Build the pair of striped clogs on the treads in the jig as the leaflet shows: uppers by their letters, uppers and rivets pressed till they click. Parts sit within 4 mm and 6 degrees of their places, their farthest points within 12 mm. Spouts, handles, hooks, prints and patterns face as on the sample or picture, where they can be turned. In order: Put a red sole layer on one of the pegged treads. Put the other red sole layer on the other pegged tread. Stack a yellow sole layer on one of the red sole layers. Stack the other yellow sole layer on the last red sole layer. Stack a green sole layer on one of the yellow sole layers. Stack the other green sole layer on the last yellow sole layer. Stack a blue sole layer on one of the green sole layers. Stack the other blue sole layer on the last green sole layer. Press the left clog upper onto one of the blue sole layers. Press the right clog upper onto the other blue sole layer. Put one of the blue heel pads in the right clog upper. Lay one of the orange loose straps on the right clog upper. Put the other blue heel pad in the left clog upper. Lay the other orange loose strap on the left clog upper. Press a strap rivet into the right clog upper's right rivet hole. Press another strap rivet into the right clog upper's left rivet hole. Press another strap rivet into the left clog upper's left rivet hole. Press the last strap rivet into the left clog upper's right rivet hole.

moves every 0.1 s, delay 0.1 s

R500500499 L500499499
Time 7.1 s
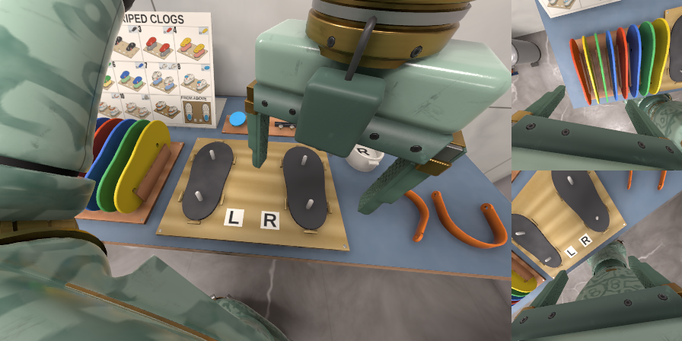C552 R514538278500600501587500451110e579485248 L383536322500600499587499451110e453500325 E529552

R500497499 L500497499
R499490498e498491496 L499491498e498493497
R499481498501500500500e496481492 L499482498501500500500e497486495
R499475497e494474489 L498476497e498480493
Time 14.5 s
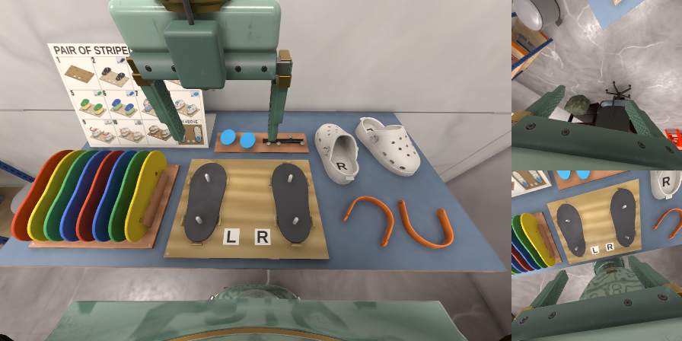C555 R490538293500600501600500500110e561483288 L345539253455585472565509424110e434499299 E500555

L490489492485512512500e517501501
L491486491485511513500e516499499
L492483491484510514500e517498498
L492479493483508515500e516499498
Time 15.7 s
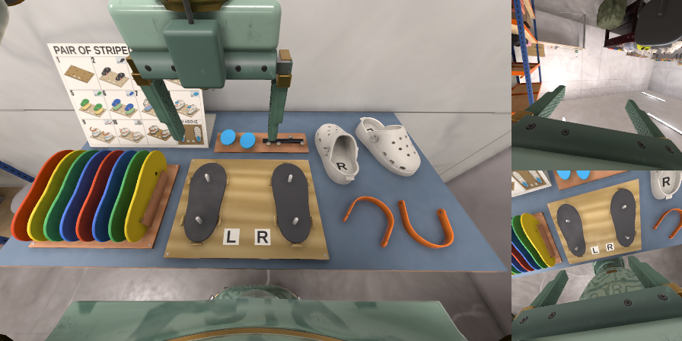C555 R490538293500600501600500500110e561483288 L332503244413500450549486414110e446495296 E500555

L505465482499482521500e483495498
L510474479502478518500e481495498
L516485476503475515500e480494497
L521496474504471510500e477497498
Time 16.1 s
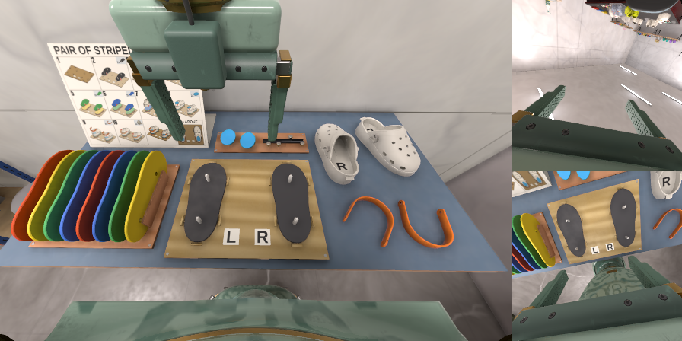C555 R490538293500600501600500500110e561483287 L335489236435477427574503433110e439492295 E500555

L526506476503468506500e473503501
L530512480497466502500e469514506
L533509485486463500500e462530512
L532497493471462500500e454550516
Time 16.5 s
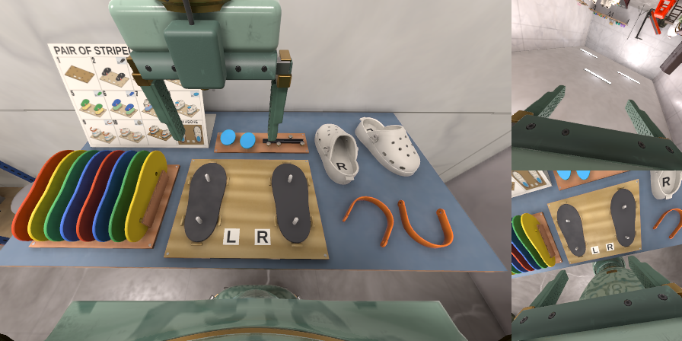C555 R490538293499600501600501500110e561483288 L347492227479470407597509476110e426498297 E500555

L527484504459466501500e453563514
L521477516453472502500e455570507
L517476527451475502500e457570498
L512480536450477502500e459567489
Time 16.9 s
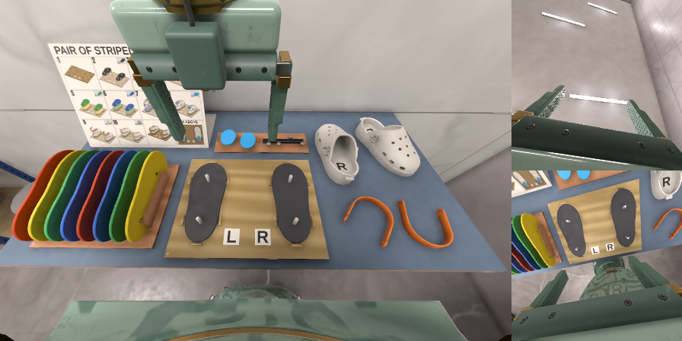C555 R490538293500600501600500500110e562483288 L358485231520421442598511519110e407526301 E500555

L507487544450478501500e461564480
L503494547451478501500e464559473
L502501546452478502500e465552465
L503506543454477503500e466545459
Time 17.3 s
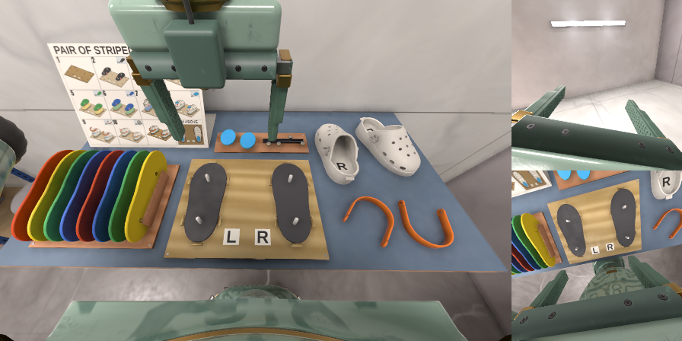C555 R490538293500600501600500500110e562483288 L361480250529406519587534535110e391552290 E500555

L508508539457475507500
L517507535461475512500
L528507533465476518500e472521450
L539510535468479524500e475514450
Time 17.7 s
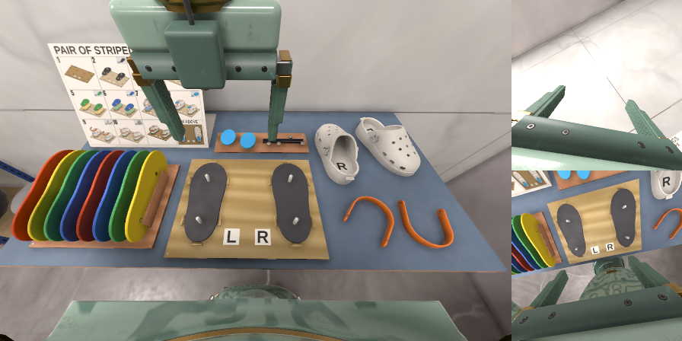C555 R490538293500600501600500500110e562483288 L365483265521436573570562534110e381563275 E500555

L548516539469482529500e476505450
L555527544468488532500e478495452
L561542550465494531500
L558550548465501522500e483478472
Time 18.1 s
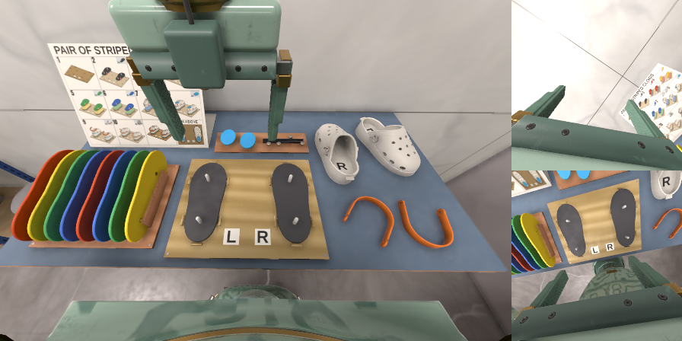C555 R490538293500600501600500500110e561483288 L388493286513494599522597502110e368564249 E500555

L546545538470505507500e489477488
L532534528476504495500e494481501
L523524521480501489500e496484506
L519520518481499486500e498485509
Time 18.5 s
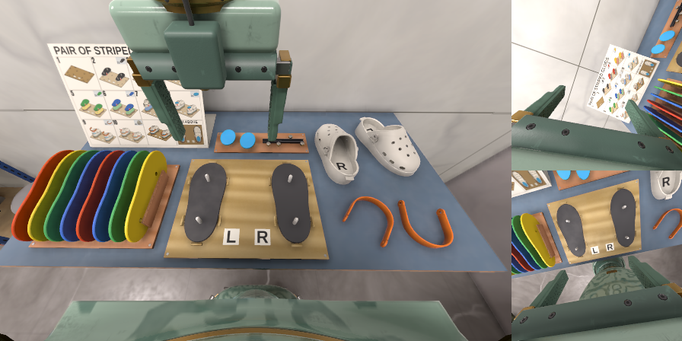C555 R490538293500600501600500500110e561483288 L405510300516534593513593464110e365556247 E500555

L516519517482497485500e500486509
L514519515482495487500e499487508
L512519513482493488500e499487508
L509520511483491488500e500488506
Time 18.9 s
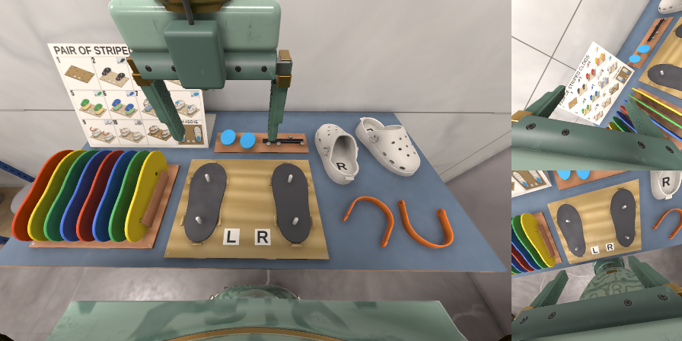C555 R490538293500600501600500500110e561483288 L412520309520558579534572439110e364548251 E500555

L507520509484490489500e499490503
L504521508484489491500e500490504
L502521506484488492500e499490502
L501520505485488493500e499489501
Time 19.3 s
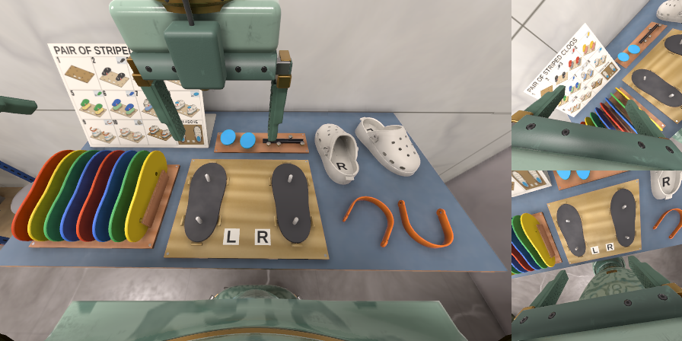C555 R490538293500600501600500500110e561483288 L414530313518573566555548431110e364544252 E500555

L499520504486487494500e499492501
L497520503486486495500
L496520501487486495500
L495519500488486495500
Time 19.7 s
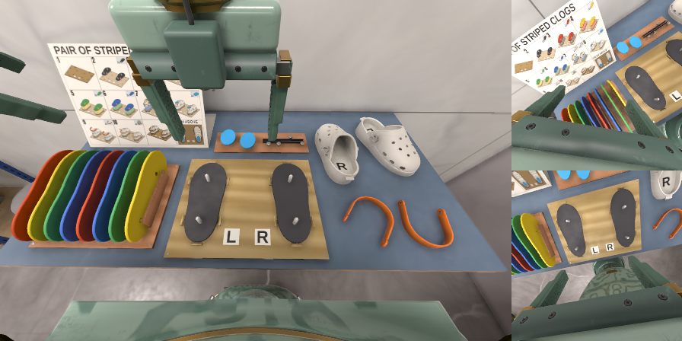C555 R490538293500600501600500500110e561483288 L413539315513585551572527437110e364540253 E500555

L493519499488486496500e499493497
L493518499489486497500e499492497
L493517498490486498500e499494498
L492516497490486498500e499496498
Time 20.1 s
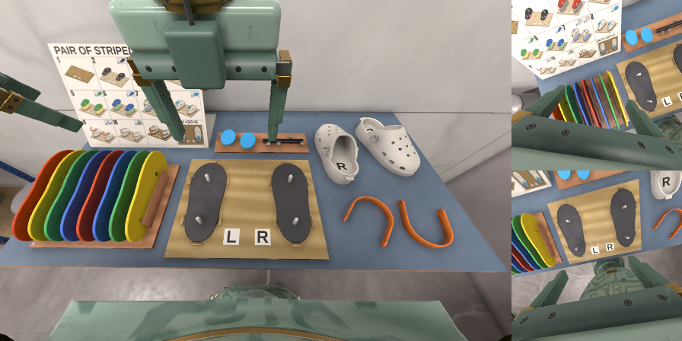C555 R490538293500600501600500500110e561483288 L411548315509592538586512451110e363538252 E500555

L492515497491486498500e499495497
L493514497492487499500e498495496
L493513496493488499500
L492512496493489499500
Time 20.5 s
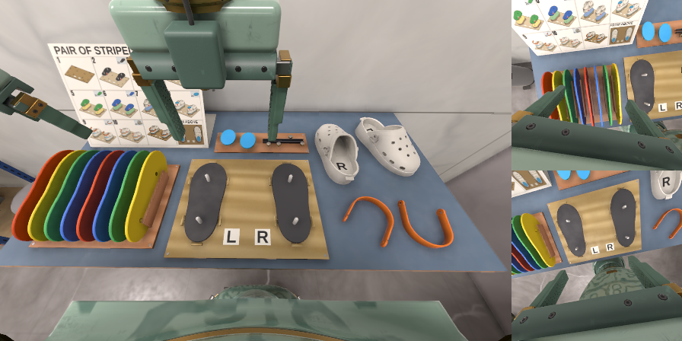C555 R490538293500600501600500500110e561483288 L407554314505596528594505467110e363536251 E500555

L492512496493490499500
L494510496494490500500e499497498
L495509496495491500500e499496497
L495508496496492500500e499498497
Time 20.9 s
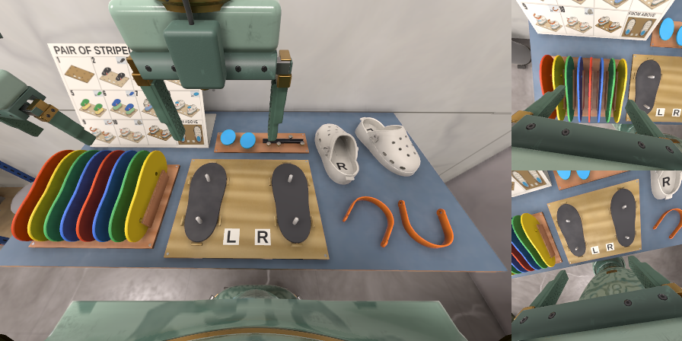C555 R490538293500600501600500500110e561483288 L404560312502598518599501484110e363535250 E500555

L495507496496493500500e500499499
L495506497496494500500e500500500
L496505497497495500500e499499498
L497504497498496500500
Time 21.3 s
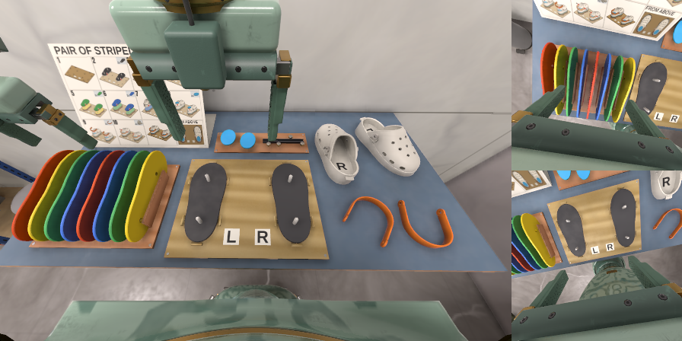C555 R490538293500600501600500500110e561483288 L402563310501599512600500494110e363534249 E500555

L498502498499496500500
L499501499499498500500
L499501499499499500500
hold
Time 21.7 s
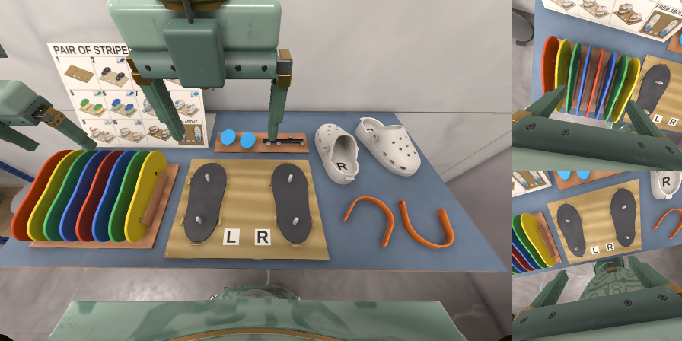C555 R490538293500600501600500500110e561482287 L401564310500600510600500499110e362534249 E500555

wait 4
L501499499
hold
hold
hold
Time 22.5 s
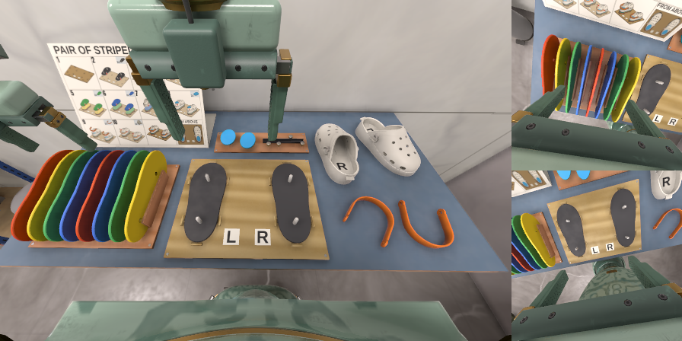C555 R490538293500600501600500500110e561482287 L401564310500600510600500499110e362534249 E500555

R497505501500500503500 L500507500500500500460
R493511504500500506500 L500516500500500500460
R488519508500500510500 L499529500500501500460
R484525510500500515500 L499537500500501501460
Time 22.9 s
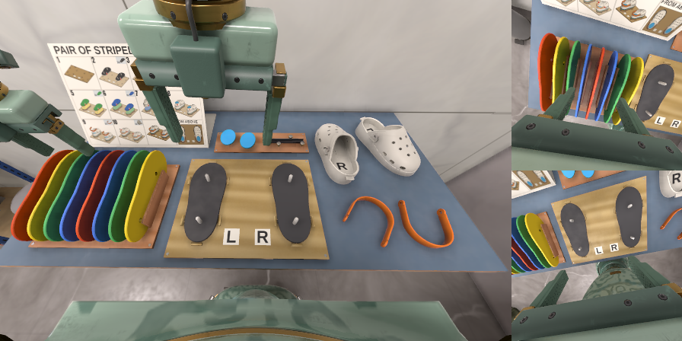C555 R486543295491600501600509500110e563487291 L401571310500600509600500499067e362536247 E500555

R482528511500500517500 L499532499500500501460
R482529511500500517500 L500520499500500500487
R482528511500500517500 L500509499
R482528512501500518500
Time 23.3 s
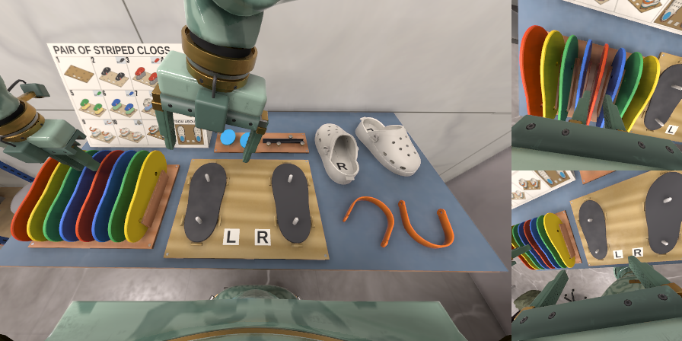C555 R478556300466594500594534500110e569502300 L400582310500600509600501498024e362537245 E500555

R482528512501501518500 L500500500
R483526510500501516500
R487519508500500512500
R492512505500500508500
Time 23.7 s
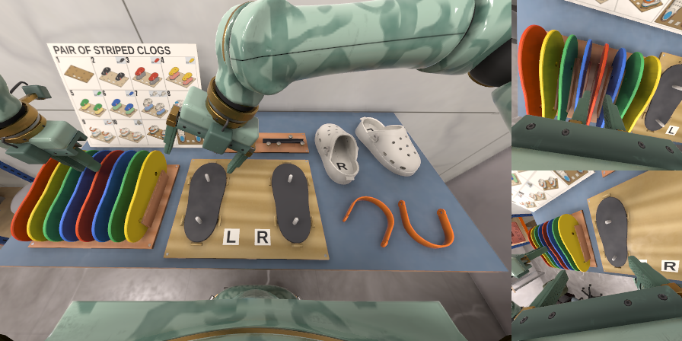C555 R471567305446584501584554500110e573519305 L400582310500600509600501499024e362537245 E500555

R496506502500500505500 L500499499
hold
hold
hold
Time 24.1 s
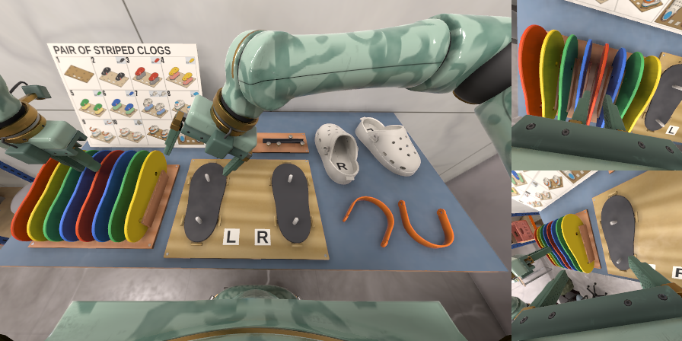C555 R470568306442582501582558500110e574522305 L400582310500600509600501499024e362537245 E500555

L500506499
L500513498
L501520497
L501524497500501500500
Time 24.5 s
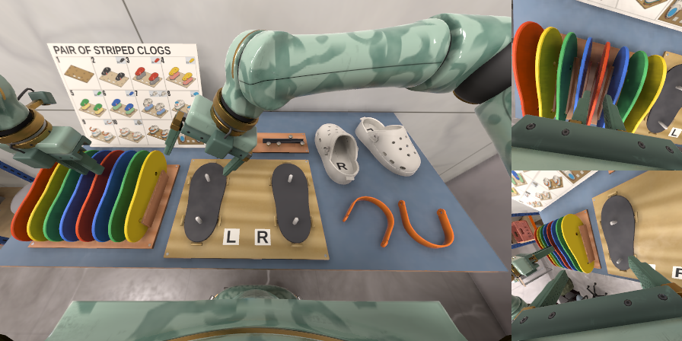C555 R470568306442582501582558500110e574522305 L400586309499600509600501499024e361537244 E500555

L500521498
L500514499
L500507500
hold
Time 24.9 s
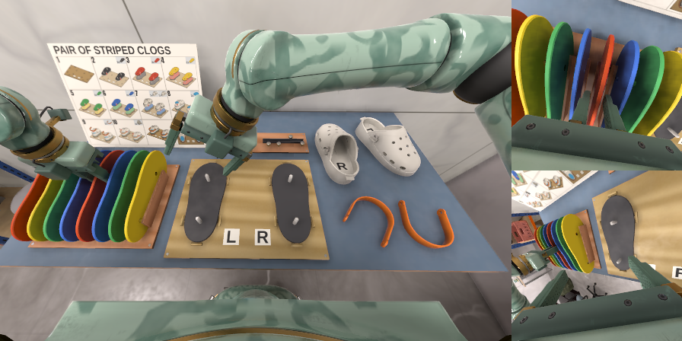C555 R470568306442582501582558500110e574522305 L400594309500600509600501498024e361539243 E500555

hold
L500499499500500500483
hold
hold
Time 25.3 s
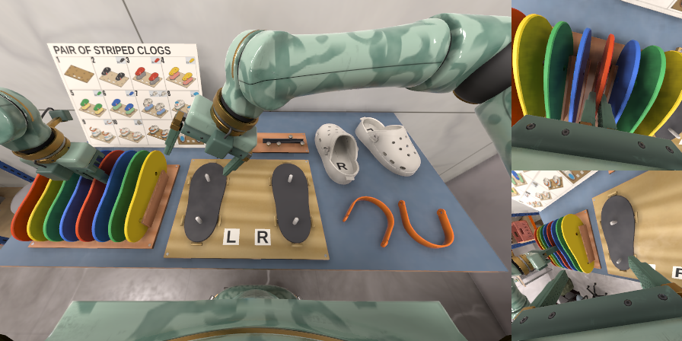C555 R470568306442582501582558500110e574522305 L400594309500600509600501498006e361539243 E500555

hold
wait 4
L500498500
L500492500
L501483500
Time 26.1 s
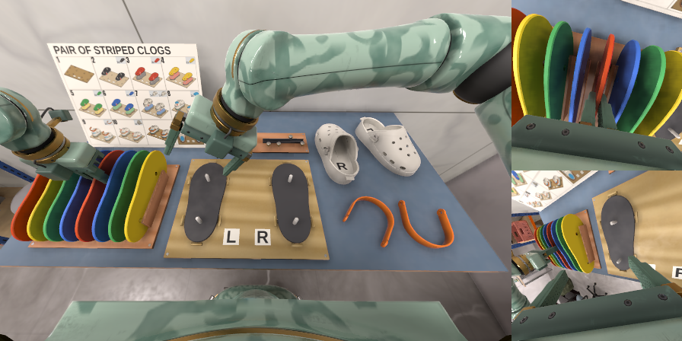C555 R470568306442582501582558500110e574522305 L400593309500600509600501498006e361538243 E500555

L501469500
L500456500
L500450499
L503451500500500499500
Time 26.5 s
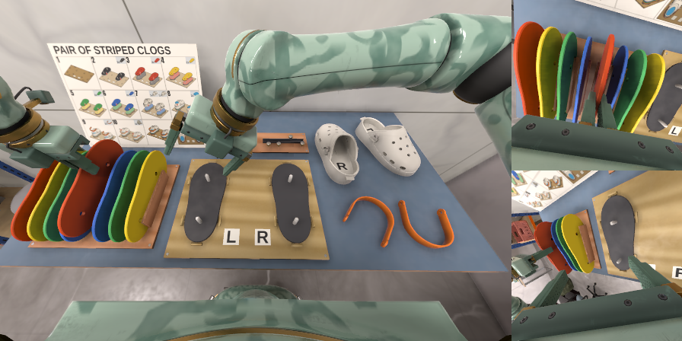C555 R470568306442582501582558500110e574522305 L400581309500600509600501498006e361537244 E500555

L514459501499500494500
L526471502498500489500
L534487503498501486500
L538500504498501483500
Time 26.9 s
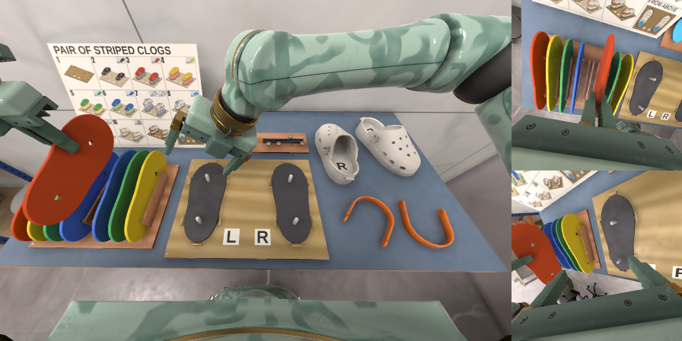C555 R470568306442582501582558500110e574522305 L408563310511599508599489498006e363535252 E500555

L539506503498500482500e501503504
L539507503499500482500
L539507503499501482500
L538507503498501482500
